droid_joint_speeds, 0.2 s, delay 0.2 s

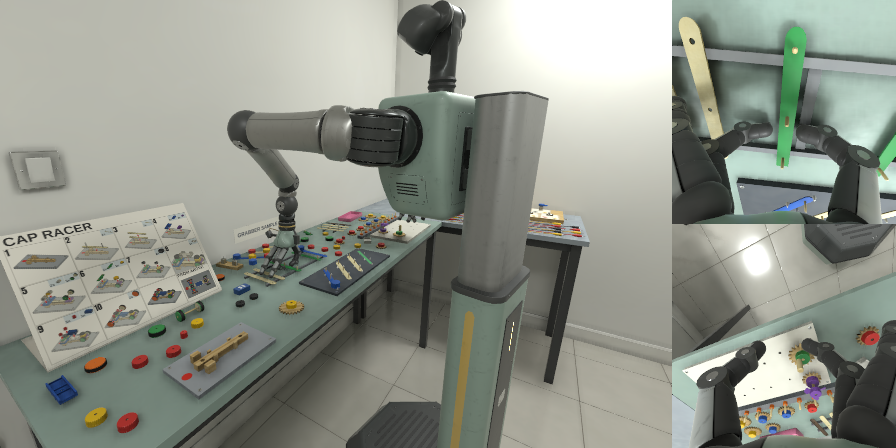R joints 114 90 -121 126 -84 -4 41, 348 -442 113, 1 0 -100, 11 99 0, 41, tips 0 -31 145, 23 102 129, 0 28 146, -23 102 129. L joints 97 20 -129 92 -57 5 -97, 524 150 4, -2 7 -100, 19 -98 -7, 24, tips 0 22 129, 23 -102 129, 0 -20 131, -23 -102 129. Torso joints 743. Base. Camera -343 751 460, 69 -67 -27, -70 -71 -1

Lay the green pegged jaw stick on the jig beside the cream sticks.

[0.00, 0.00, 0.00, 0.00, 0.00, 0.00, 0.00, 0.67, 0.000, 0.000, 0.000, 0.000, 0.000, 0.000, 0.000, 0.000, 0.000, 0.000, 0.000, 0.000, 0.00, 0.00, 0.00, 0.00, 0.00, 0.00, 0.00, 0.84, 0.000, -0.017, -0.002, 0.000, 0.000, 0.000, 0.000, 0.015, 0.001, 0.000, 0.000, 0.000, 0.000, 0.000, 0.000, 0.00]
